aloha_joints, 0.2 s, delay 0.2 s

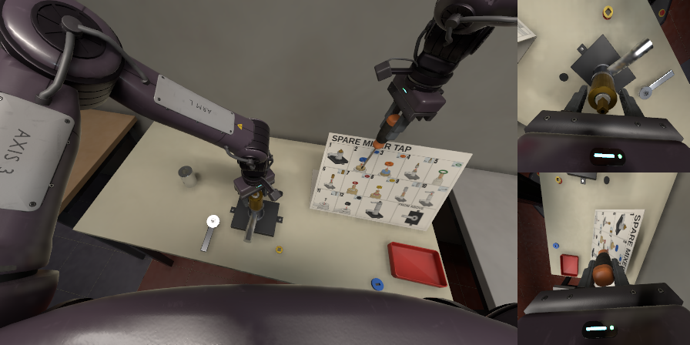R joints 144 42 -145 97 -73 35 -141, 501 -323 383, 0 0 -100, 100 2 0, 29. L joints 110 0 -136 96 -43 15 -144, 439 10 143, 0 0 -100, -52 85 0, 60. Torso joints 854. Base. Head 0 55. Camera 129 -2 734, 57 0 -82, 0 -100 0
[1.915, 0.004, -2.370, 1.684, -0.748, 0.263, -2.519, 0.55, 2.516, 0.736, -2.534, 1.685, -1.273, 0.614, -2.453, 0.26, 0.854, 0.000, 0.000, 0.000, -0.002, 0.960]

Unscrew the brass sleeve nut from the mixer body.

[1.905, -0.001, -2.376, 1.682, -0.743, 0.246, -2.517, 0.19, 2.517, 0.736, -2.534, 1.687, -1.274, 0.614, -2.452, 0.00, 0.854, 0.000, 0.000, 0.000, -0.001, 0.960]
